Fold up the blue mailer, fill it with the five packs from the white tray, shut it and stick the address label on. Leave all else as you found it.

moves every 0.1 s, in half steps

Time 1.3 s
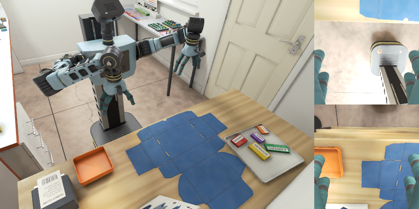C541 R464628391500600500583500556112t519434631i519566631m481566631r481434631e396607398 L546616457500600500417500444111t519566631i519434631m481434631r481566631e548596525

R497444503e500444500 L499442501e500444497
R499442501e501444501 L497442503e500444497
R499444501e503446500 L497444503e500446497
R499446501e503448500 L497446503e500446497
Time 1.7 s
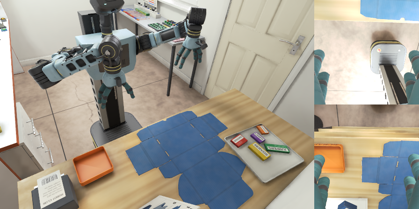C541 R464618391500600500583500556112t519434631i519566631m481566631r481434631e396597398 L546606457500600500417500444111t519566631i519434631m481434631r481566631e549587525

R499448501e500448500 L499448501e500446497
R497446500e500446500 L499446501e500446497
R496444501e500446500 L497444500e500446497
R497444503e503446500 L497444500e500444497
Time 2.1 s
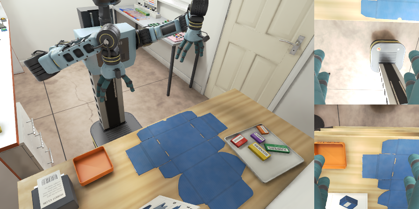C541 R464609391500600500583500556112t519434631i519566631m481566631r481434631e396588398 L547597457500600500417500444111t519566631i519434631m481434631r481566631e549578525

R497444503e503444500 L499444501e500444497
R499446501e503446500 L499446501e499444499
R499452501e500450500 L497452503e500450500
R499462501e499458499 L497462503e501456501
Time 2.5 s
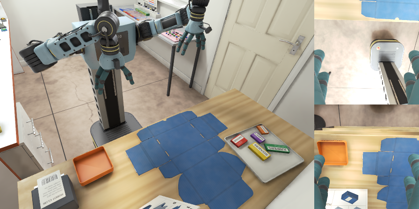C541 R464600391500600500583500556112t519434631i519566631m481566631r481434631e396579398 L547589457500600500417500444111t519566631i519434631m481434631r481566631e549569525

R499476501e499472499 L497476503e503472500
hold
hold
hold
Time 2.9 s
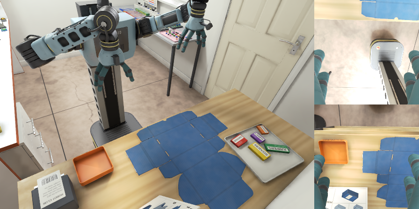C541 R464598391500600500583500556112t519434631i519566631m481566631r481434631e396576398 L547586457500600500417500444111t519566631i519434631m481434631r481566631e549565526

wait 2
L497498500
L490504495497500503500
L481512485491502511500
L465522473486502521500
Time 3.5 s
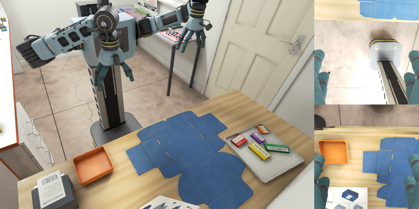C541 R464598391500600500583500556112t519434631i519566631m481566631r481434631e396576398 L545587456498600499417497444111t519566631i519434631m481434631r481566631e549566526

L448530461480502532500
L430536453474500543500e516544499
L414534446467496556500e518556505
L400526443464492568500e519568509
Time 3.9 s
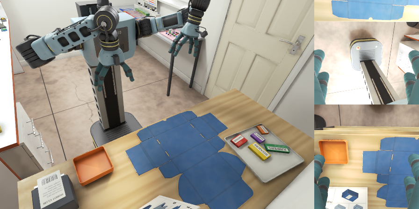C541 R464597391500600500583500556112t519434631i519566631m481566631r481434631e396576398 L535592448476596485420472447111t519566631i519434631m481434631r481566631e551572526

L388510442463484582500e518572516
L387490446464476594500e516578523
L393464451466466606500e512582535
L412440456473458616500e509582543
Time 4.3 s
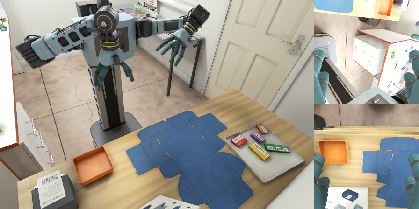C541 R464597391500600500583500556112t519434631i519566631m481566631r481434631e396575398 L515592438438569463452429449111t519566631i519434631m481434631r481566631e554584529

L443420460481450625500e500580551
L479408465490442633500e497574562
L521410467500434637500e491566568
L562424471511430641500e486560574
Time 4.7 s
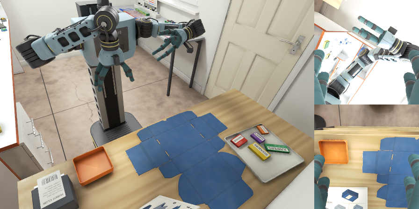C541 R464598391500600500583500556112t519434631i519566631m481566631r481434631e396576398 L509577431424512436528417452111t519566631i519434631m481434631r481566631e554596538

L599452475521426643500e482544578
L623494481531422639500e479532578
L631550481537416618500
L613606482539414573500e483518547
